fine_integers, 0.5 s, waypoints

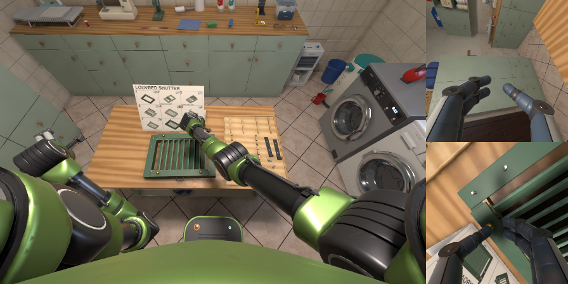R 632 91 76, 3 -2 -100, -89 46 -3, 17, tips 0 -16 143, 12 18 146, -12 18 146. L 388 589 423, 64 72 -26, -20 -17 -97, 20, tips 0 19 146, 12 -18 147, -12 -18 147. Base. Camera 94 1 932, 50 1 -87, 2 -100 0
63187,9103,7628,-16267,26709,-409,1744,0,-1636,14288,1152,1833,14644,-1151,1802,14644,38843,58868,42334,-17234,6974,-4814,2009,0,1888,14565,1151,-1831,14706,-1151,-1831,14706,0,0,0

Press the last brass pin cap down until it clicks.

62508,9187,5597,-16404,26794,-58,2391,0,-2324,14846,1151,1844,14639,-1151,1814,14639,38932,58913,42312,-17264,6994,-4796,1995,0,1880,14569,1151,-1819,14711,-1151,-1819,14711,0,0,0
